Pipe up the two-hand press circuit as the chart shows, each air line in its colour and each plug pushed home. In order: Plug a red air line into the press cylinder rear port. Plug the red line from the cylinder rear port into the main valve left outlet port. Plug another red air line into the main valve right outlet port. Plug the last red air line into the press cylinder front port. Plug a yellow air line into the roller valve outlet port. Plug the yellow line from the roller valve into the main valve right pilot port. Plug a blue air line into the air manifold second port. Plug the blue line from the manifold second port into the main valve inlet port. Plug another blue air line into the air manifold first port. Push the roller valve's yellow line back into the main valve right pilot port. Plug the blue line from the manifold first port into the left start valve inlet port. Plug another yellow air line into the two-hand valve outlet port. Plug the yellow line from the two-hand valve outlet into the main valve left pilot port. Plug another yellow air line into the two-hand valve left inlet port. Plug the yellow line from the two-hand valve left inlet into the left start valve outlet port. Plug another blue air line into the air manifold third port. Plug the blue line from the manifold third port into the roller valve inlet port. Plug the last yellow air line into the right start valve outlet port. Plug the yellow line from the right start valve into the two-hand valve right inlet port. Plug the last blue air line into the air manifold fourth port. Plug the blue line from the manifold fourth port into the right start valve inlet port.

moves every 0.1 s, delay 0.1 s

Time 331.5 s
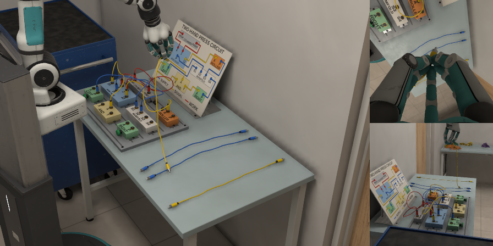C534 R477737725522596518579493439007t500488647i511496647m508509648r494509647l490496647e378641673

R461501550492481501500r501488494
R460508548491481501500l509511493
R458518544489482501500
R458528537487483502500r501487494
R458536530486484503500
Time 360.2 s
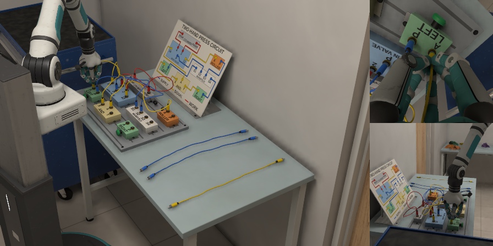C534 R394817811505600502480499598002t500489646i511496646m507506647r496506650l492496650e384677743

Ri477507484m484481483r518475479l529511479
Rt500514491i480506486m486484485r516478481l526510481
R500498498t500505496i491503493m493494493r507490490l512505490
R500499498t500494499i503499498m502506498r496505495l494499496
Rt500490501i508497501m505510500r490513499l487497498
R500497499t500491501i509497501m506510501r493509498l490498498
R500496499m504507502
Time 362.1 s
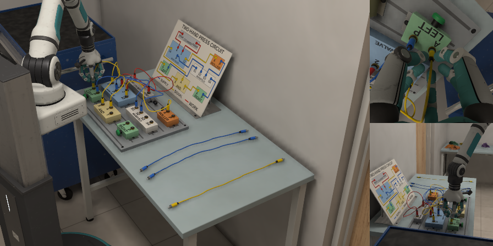C534 R394814811504600502480499598025t500479646i520494647m512516647r488517647l481494647e384676742

hold
R500501498t500503500i496501500m498497500r502497500l504501500
R500503499t500505500i495502500m497496500r503496500l505502500
R500503499i494502500r503496500
Rt500505500i494502500m497496500r504495500l506502500
Rt500505500i494502500m497496500r504495500l506502500
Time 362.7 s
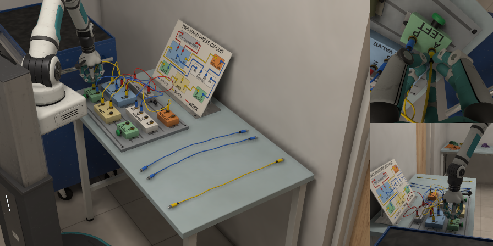C534 R394816811504600502480499598016t500484646i515495647m510513647r490513647l485495647e384676743

R500499498t500505500i494502499m497496500r504495499
Rt500505500i494502499m497495500r504495499l506502499
Rt500505500i498500499m496495500r504494500l507502501
Rt500500499i499500499m496495499r504494501l508502501
Rm495493501r505493501l509503500
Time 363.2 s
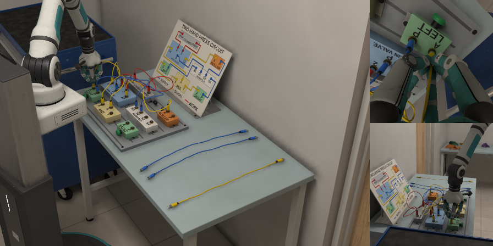C534 R394816811504600502480499598005t500490647i511496648m507509648r494509649l490497649e384676742

R500503499t500507496i490504494m492488495r508488494l513504492
R500507498t500521488i472509480m483476477r517476476l530511475
R500508498t500531478i460514463m475466455r525466455l542515455
R500510498t500532474i458514457m473464449r526464449l545516449
R500510499m474463452r526463451l544514451
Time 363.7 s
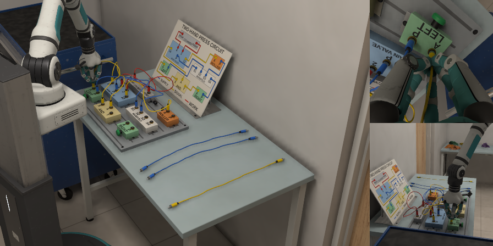C534 R394817811504600502480499598001t500492645i510498646m505508649r496507648l493498649e384677743

R501509500r525463452
R500509500i459512459
hold
R499509499
R499509498
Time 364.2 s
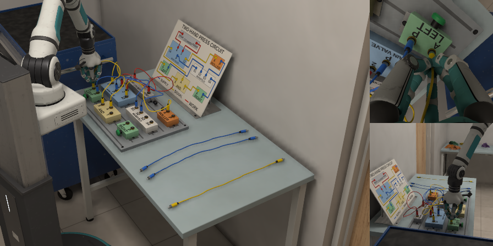C534 R394817811504600502480499598001t500493644i510499646m505509648r496508648l494499648e384678743

R499509497
hold
R501509496
hold
R501509497
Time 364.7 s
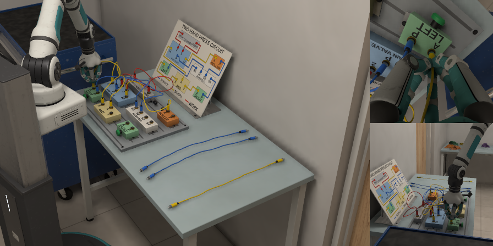C534 R394817811505600503480498598001t500494644i510499646m505509648r496508648l493499648e384677743

R502509498
R501509498
R500508498
R500505498
R500502498
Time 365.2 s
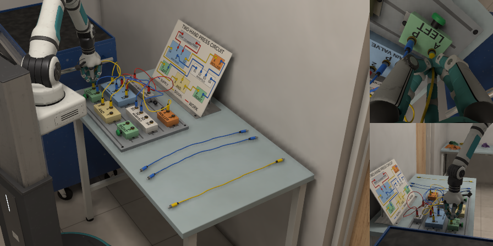C534 R394817811504600502480498598001t500494644i510499646m506509648r497508648l493499648e384677743

R500500498
R500499498
R500499498
hold
R500499499
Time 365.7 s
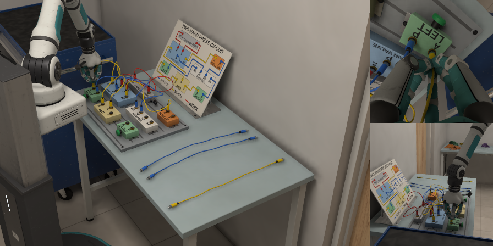C534 R394817811504600502480499598000t500495644i510499646m505509648r497508648l493499648e384677743

Rt500523482i463510467m476466462r522466462l539510462
Rt500520486i467508473m479470469r520470469l535509469
R500500499t500518488i470508476m481472472r518472472l533508472
R500501499t500506495i483503488m489484484r509484485l518504485
R500502499t500492501i501498498m501500495r497501496l497497496
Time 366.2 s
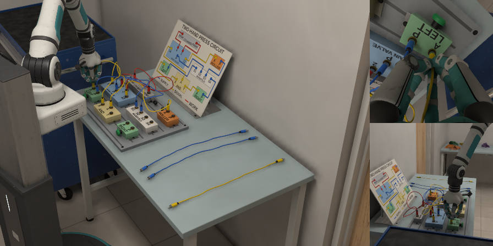C534 R394817811504600502480499598002t500494644i510499646m506509648r496509648l492499648e384677743

R500502499t500486502i510495500m506507498r491508498l488495498
R500500499t500485503i511495501m507508499r492508500l489495499
R500497498i512495502m507509501l490496501
R500494498t500497501i505498501m503504501l495498501
R500491498i501500501
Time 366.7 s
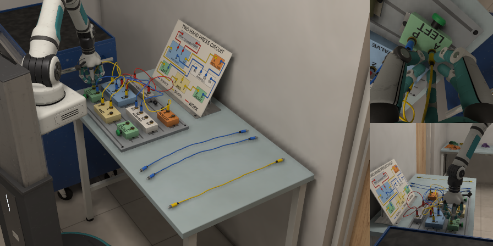C534 R394816811504600502480499598027t500478647i521493646m512517646r488517646l481494647e384677743

R500491499
R500495499
Ri499500500
hold
hold
R500481498503500500500t500499500i501500500m501501500r499501500l498500500
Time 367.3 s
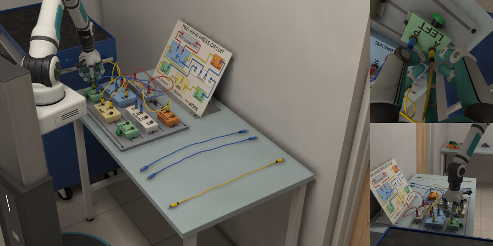C534 R394814811504600502480499598026t500479647i520493647m512517646r488517647l480494647e384675742

R501462496505500500500
R503449493505497499500
R506446488503495498500
R515453476500495498500
R524466462496495498500
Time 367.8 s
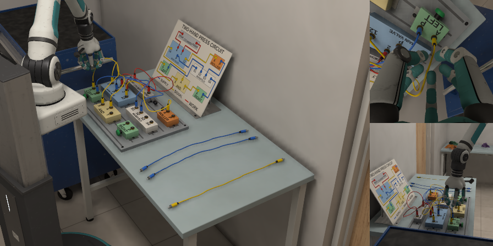C534 R396792807506599509475493597028t500478647i521494647m513518646r487518647l478494647e384659725

R529481452492495499500
R532493448490496500500
R533499447488496500500
R533500446488496501500
R533500446488497502500
